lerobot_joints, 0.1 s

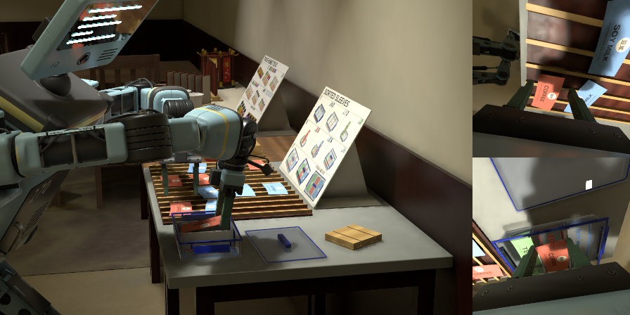R joints 132 -5 -103 66 111 -90 48, 510 59 62, -17 -9 -98, 35 -94 2, 56. L joints 116 80 -82 140 92 -81 167, 358 286 54, 5 -17 -98, 96 29 0, 67. Torso joints 306. Base. Camera 807 -1562 625, -16 96 -25, 99 16 0
{"right_j1.pos": 132.5, "right_j2.pos": -4.5, "right_j3.pos": -102.9, "right_j4.pos": 66.0, "right_j5.pos": 111.1, "right_j6.pos": -89.7, "right_j7.pos": 47.7, "right_grip.pos": 51, "left_j1.pos": 115.7, "left_j2.pos": 79.7, "left_j3.pos": -82.1, "left_j4.pos": 140.0, "left_j5.pos": 91.8, "left_j6.pos": -81.1, "left_j7.pos": 167.0, "left_grip.pos": 61, "t1.pos": 306.4, "forward.pos": 0.0, "left.pos": 0.0, "turn_left.pos": 0.0}

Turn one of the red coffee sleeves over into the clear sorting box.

{"right_j1.pos": 132.3, "right_j2.pos": -4.5, "right_j3.pos": -102.9, "right_j4.pos": 66.1, "right_j5.pos": 111.0, "right_j6.pos": -89.5, "right_j7.pos": 47.7, "right_grip.pos": 62, "left_j1.pos": 115.7, "left_j2.pos": 79.7, "left_j3.pos": -82.1, "left_j4.pos": 140.0, "left_j5.pos": 91.8, "left_j6.pos": -81.1, "left_j7.pos": 167.0, "left_grip.pos": 61, "t1.pos": 306.4, "forward.pos": 0.1, "left.pos": 0.0, "turn_left.pos": 0.0}
